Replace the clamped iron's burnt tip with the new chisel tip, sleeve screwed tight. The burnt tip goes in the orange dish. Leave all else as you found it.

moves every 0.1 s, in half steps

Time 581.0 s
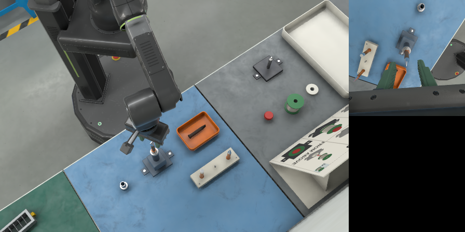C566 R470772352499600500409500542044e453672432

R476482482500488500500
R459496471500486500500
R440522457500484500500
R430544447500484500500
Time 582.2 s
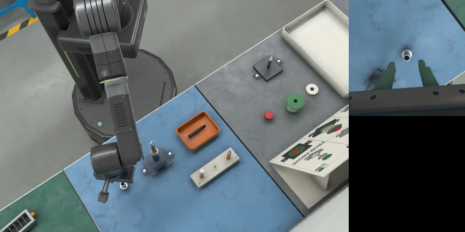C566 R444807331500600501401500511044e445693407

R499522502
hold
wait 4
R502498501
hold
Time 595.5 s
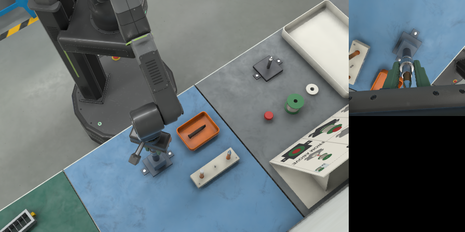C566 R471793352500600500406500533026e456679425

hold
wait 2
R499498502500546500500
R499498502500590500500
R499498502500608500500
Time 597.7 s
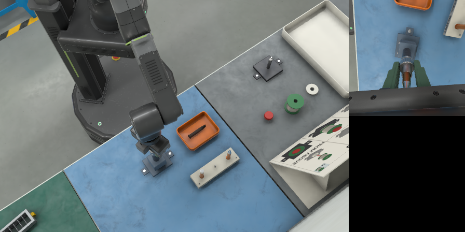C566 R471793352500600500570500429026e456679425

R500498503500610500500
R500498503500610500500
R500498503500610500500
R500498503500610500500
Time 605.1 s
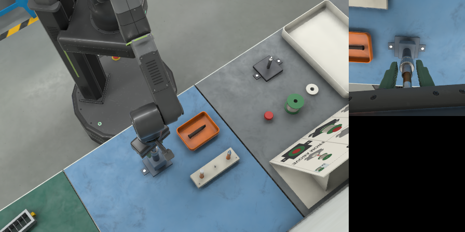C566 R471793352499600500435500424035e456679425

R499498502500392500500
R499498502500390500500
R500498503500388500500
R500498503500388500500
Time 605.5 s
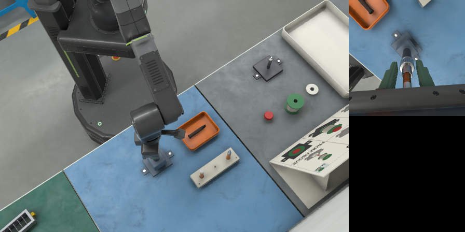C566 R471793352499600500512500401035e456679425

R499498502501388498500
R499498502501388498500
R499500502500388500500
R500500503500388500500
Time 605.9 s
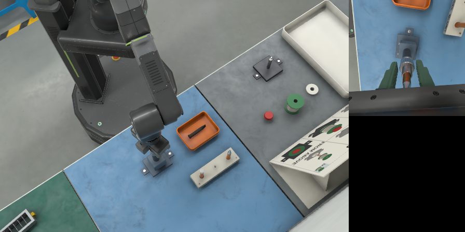C566 R471793352500600500575500434035e456679425

R500498503500390500500
R499498502498390499500
R499498502498388499500
R499498502500388500500
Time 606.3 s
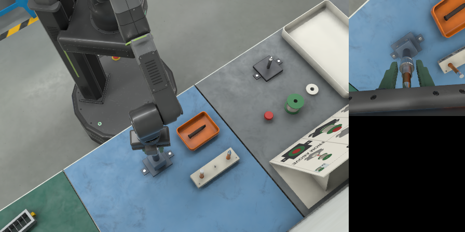C566 R471793352501600500598500521035e456679425

R499498502500388500500
R499498502500388500500
R499498502500388500500
R500498503500388500500
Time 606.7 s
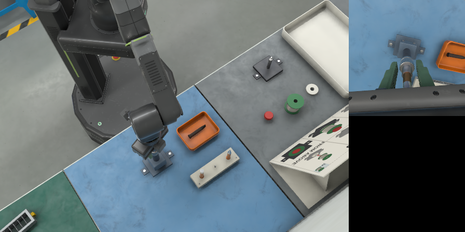C566 R471793352500600501550499586035e456679424

R500500503500390500500
R499498502500390500500
R499498502498388499500
R498498503498388499500
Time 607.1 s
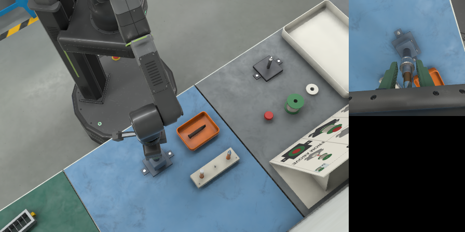C566 R471793352500600501471500596035e456679424

R498498503499388502500
R499498502499396502478
R500500503500430500500
R499500502500476500500
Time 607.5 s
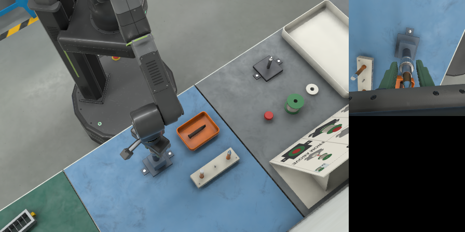C566 R471793352499600500421499561035e456679425

R499498502500536500500
R499498502498586499500
R499498502498608499500
R499498502500612500500
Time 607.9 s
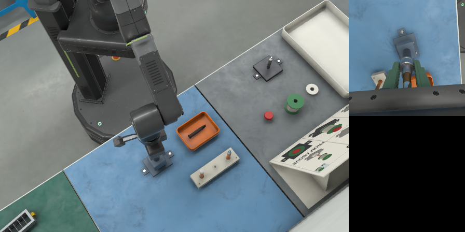C566 R471794352500600500470500595026e456679425

R499498502500614500500
R499498502500614500500
R499498502500612500500
R499498502500612500500
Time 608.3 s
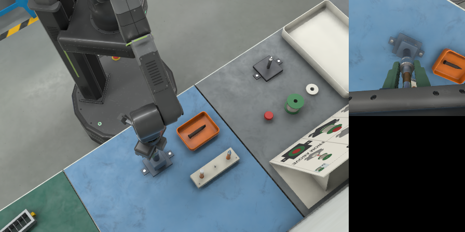C566 R471794352500600500542500591026e456679424

R499498502500612500500
R499498502500612500500
R499498502500614500500
R499498502500614500500
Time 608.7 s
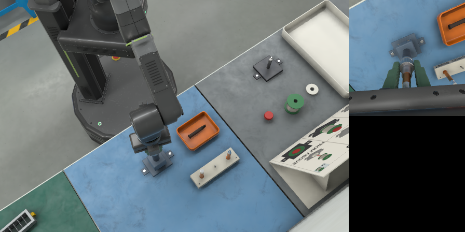C566 R471794352500600500596500529026e456679424

R499498502500612500500
R499498502500612500500
R499498502500612500500
R499498502500612500500
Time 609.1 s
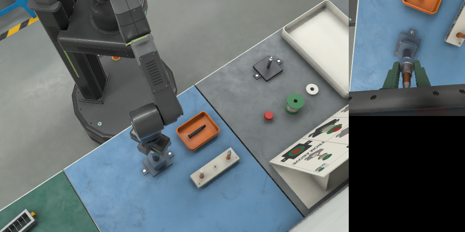C566 R471794352500600500580500440026e456679424

R499498502500614500500
R499498502500614500500
R499498502500612500500
R499498502500612500500
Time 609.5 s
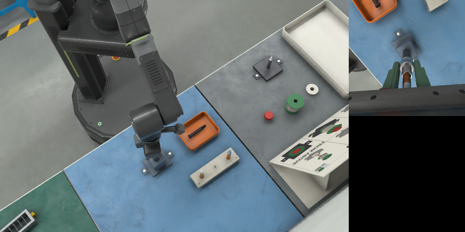C566 R471794352500600500509500400026e456679425

R499498502500612500500
R499498502500612500500
R499498502500612500500
R499498502500606500510
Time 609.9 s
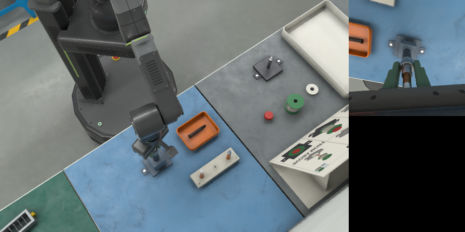C566 R471794352500600500440500420026e456679425

R499498502500568500508
hold
hold
hold
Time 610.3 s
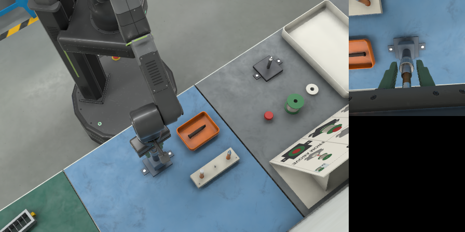C566 R471794352500600500419500441034e456679425

hold
R500498503500492500500
R500498503500454500500
R499498502500412500500
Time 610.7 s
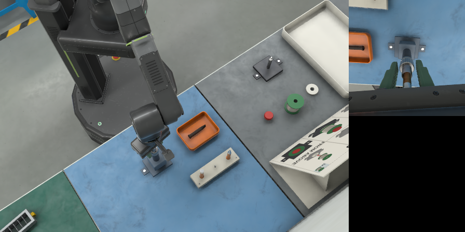C566 R471794352500600500435500424034e456679425

R499498502500392500500
R499498502500390500500
R500498503500390500500
R500498503500388500500
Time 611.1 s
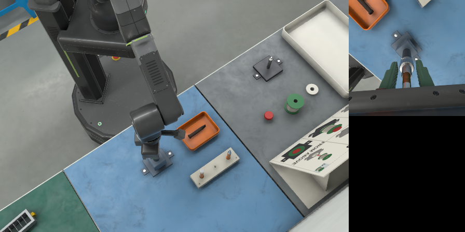C566 R471793352500600500512500401034e456679425

R499498502500388500500
R499500502500388500500
R499500502500388500500
R498498503500388500500
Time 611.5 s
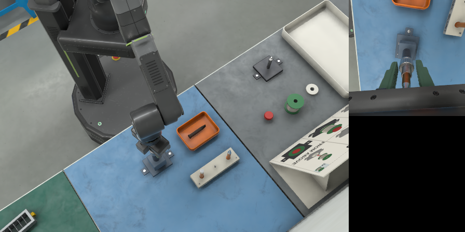C566 R471794352500600500581500442034e456679425

R498498503500388500500
R499498502500390500500
R500498503500390500500
R500498503500388500500
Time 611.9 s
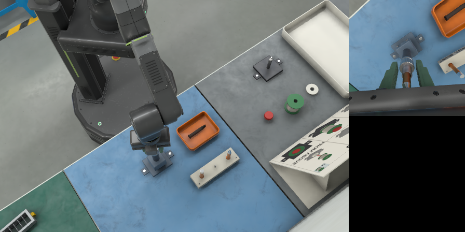C566 R471794352500600500598500520034e456679425

R499498502500388500500
R499498502500388500500
R499498502500388500500
R500498503500388500500
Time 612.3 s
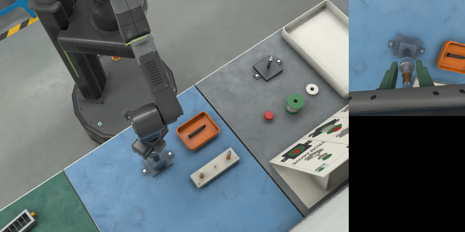C566 R471793352500600500551500586034e456679425

R499500502500388500500
R499500502500388500500
R499498502500390500500
R500498503500390500500
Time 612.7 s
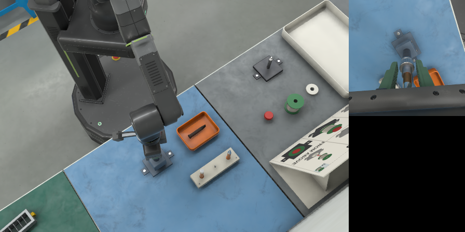C566 R471794352500600501481499598034e456679424

R500498503498388499500
R499498502498394499466
R499498502500430500500
R499498502500468500500
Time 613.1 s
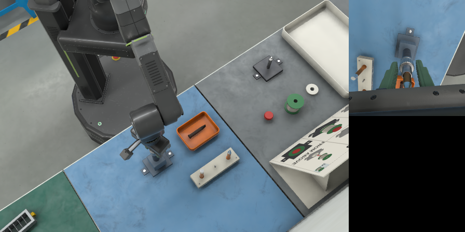C566 R471794352500600500420500560034e456679424

hold
hold
hold
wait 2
R499498502500546500500
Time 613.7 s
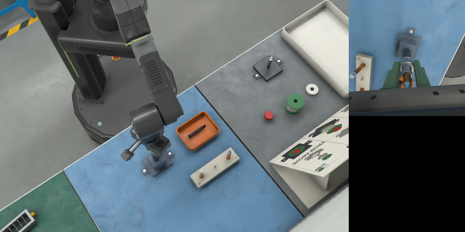C566 R471794352500600500419500559026e456679424

R499498502500592500500
R499498502500610500500
R499498502500612500500
R499498502500612500500
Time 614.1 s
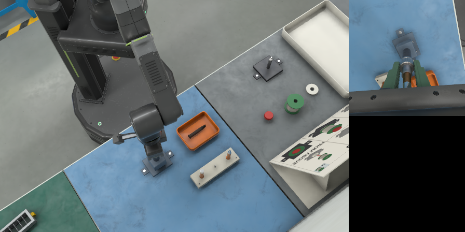C566 R471794352500600500480500598026e456679425

R499498502500612500500
R499498502500612500500
R499498502500612500500
R499498502500612500500
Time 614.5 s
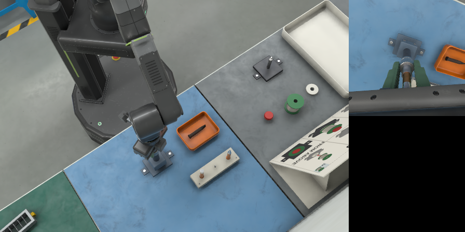C566 R471794352500600500559500580026e456679425

R499498502500612500500
R499498502500612500500
R499498502500612500500
R499498502500612500500
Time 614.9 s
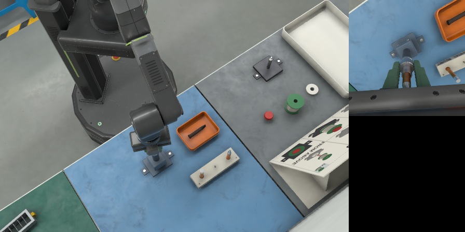C566 R471794352500600500599500510026e456679425

R499498502500612500500
R499498502500612500500
R499498502500612500500
R499498502500612500500
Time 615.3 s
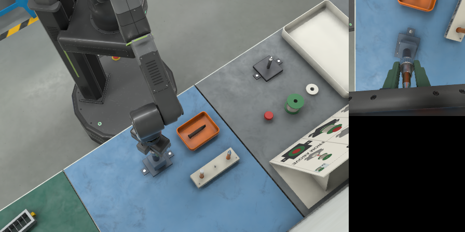C566 R471794352500600500575500433026e456679425

R499498502500612500500
R499498502500612500500
R499498502500612500500
R499498502500612500500
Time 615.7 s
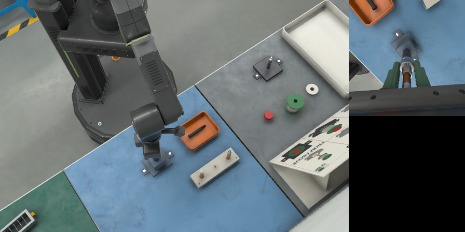C566 R471794352500600500502500400026e456679424

R499498502500612500500
R499498502500614500500
R500498503498606499500
R499498502498568499500
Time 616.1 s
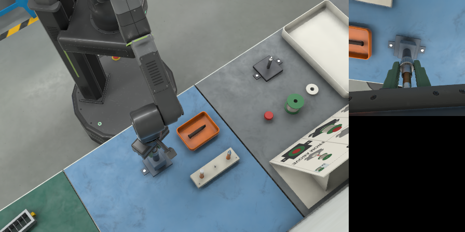C566 R471794352500600500429500429027e456679424

R499500502500526500500
hold
hold
R499498502500500500518
hold
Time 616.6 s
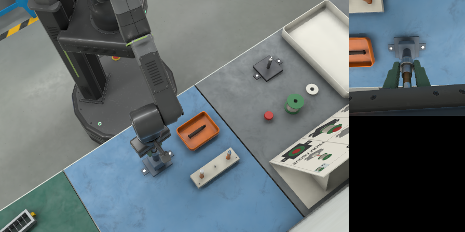C566 R471794352500600500422500438026e456679424

hold
hold
hold
hold
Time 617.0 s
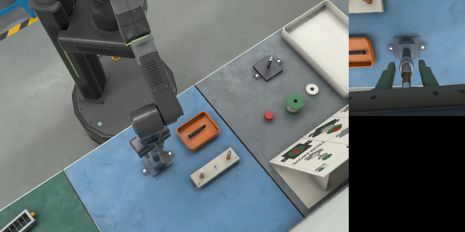C566 R471794352500600500421500438044e456679424

R500496503500500500540
R500476503500500500540
R500450503500500500540
R498422503500500500526
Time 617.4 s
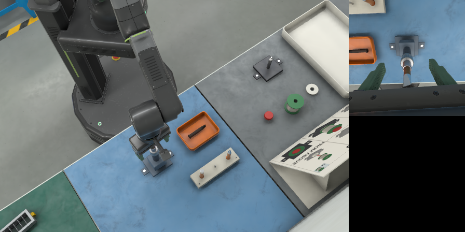C566 R471787352500600500421500438084e455677427

R499406502
R499402502
R499412502
R499436502
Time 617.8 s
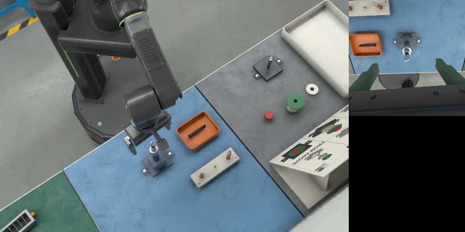C566 R471767352500600500421500438110e452671434

R499460502
R500482503
hold
hold
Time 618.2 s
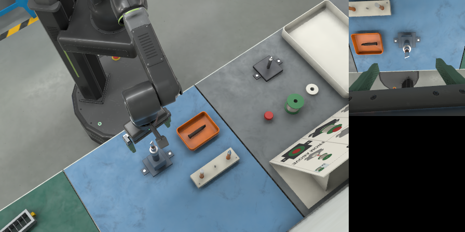C566 R471764352500600500421500438110e451670435

hold
hold
hold
hold
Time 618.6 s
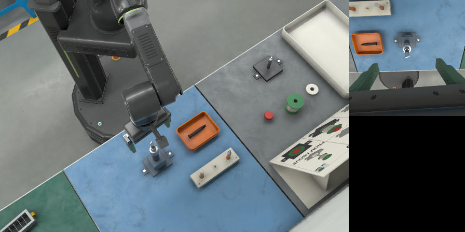C566 R471764352500600500421500438110e452670435

hold
hold
hold
hold
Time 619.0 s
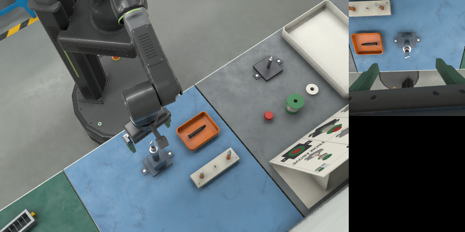C566 R471764352500600501421500438110e452670435

done
